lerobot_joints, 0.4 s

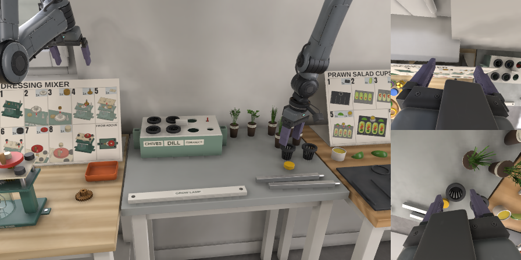R joints 41 68 -112 80 -15 -4 61, 250 -503 83, 8 7 -99, 64 -77 0, 66. L joints -21 6 -6 132 35 -91 -26, 356 270 332, 34 0 -94, 0 -100 0, 94. Torso joints 707. Base. Camera -758 -154 617, 89 -1 -45, 0 -100 1
{"right_j1.pos": 40.8, "right_j2.pos": 67.8, "right_j3.pos": -112.0, "right_j4.pos": 79.9, "right_j5.pos": -15.0, "right_j6.pos": -4.1, "right_j7.pos": 61.3, "right_grip.pos": 70, "left_j1.pos": -21.2, "left_j2.pos": 6.0, "left_j3.pos": -6.3, "left_j4.pos": 132.1, "left_j5.pos": 35.0, "left_j6.pos": -90.8, "left_j7.pos": -26.5, "left_grip.pos": 100, "t1.pos": 707.4, "forward.pos": 0.0, "left.pos": 0.0, "turn_left.pos": 0.0}

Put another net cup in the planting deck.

{"right_j1.pos": 38.8, "right_j2.pos": 65.1, "right_j3.pos": -111.7, "right_j4.pos": 76.2, "right_j5.pos": -13.5, "right_j6.pos": -3.1, "right_j7.pos": 61.7, "right_grip.pos": 70, "left_j1.pos": -21.2, "left_j2.pos": 6.1, "left_j3.pos": -6.3, "left_j4.pos": 132.1, "left_j5.pos": 35.0, "left_j6.pos": -90.8, "left_j7.pos": -26.5, "left_grip.pos": 100, "t1.pos": 707.4, "forward.pos": 0.0, "left.pos": -0.1, "turn_left.pos": 0.0}
